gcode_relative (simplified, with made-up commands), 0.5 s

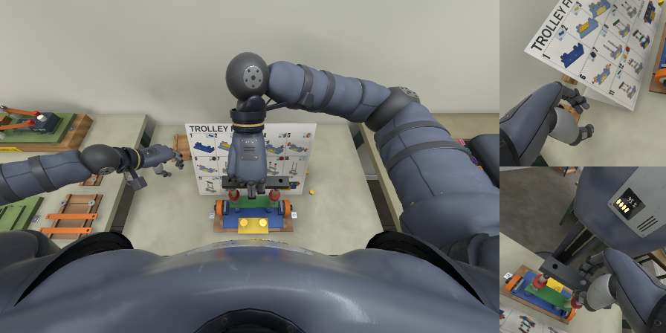R 268 -14 308, -1 -1 -100, -100 0 1, 20, tips 15 29 124, 23 64 125, 6 64 125, -10 42 56, -22 42 51. L 380 270 143, -1 -1 -100, -76 65 0, 28, tips 15 -26 124, 24 -69 126, 7 -68 125, -10 -40 66, -21 -39 60. Base. Head 0 63. Camera 113 0 691, 45 0 -89, 0 -100 0

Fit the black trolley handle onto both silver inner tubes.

T1 G91 G1 X0.5 Y-0.4 Z-9.3 A0.0 B0.0 C0.0 S5.2
T2 G91 G1 X0.0 Y0.0 Z0.0 A0.0 B0.0 C0.0 S28.0
